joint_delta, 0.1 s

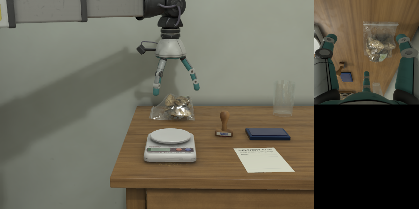R joints -76 159 149 0 -90 -30, 231 725 865, -1 0 -100, -27 96 0, 142, tips 0 -82 147, 71 41 147, -71 41 147. Torso joints 631. Camera 1088 -107 1117, -72 65 -25, 67 74 -1

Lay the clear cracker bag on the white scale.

R490511511500500510500
